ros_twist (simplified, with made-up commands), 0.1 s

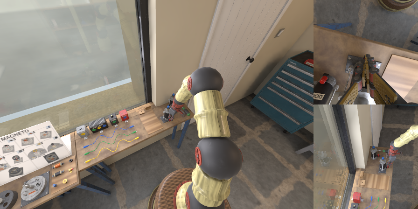R 604 -95 64, 14 9 -99, -52 85 1, 0. Camera 54 171 951, 63 -16 -76, -24 -97 0

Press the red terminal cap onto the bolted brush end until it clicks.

twist: {linear: {x: -0.009, y: -0.002, z: 0.012}, angular: {x: 0.00, y: 0.00, z: 0.00}}
gripper: {position: 0.024}
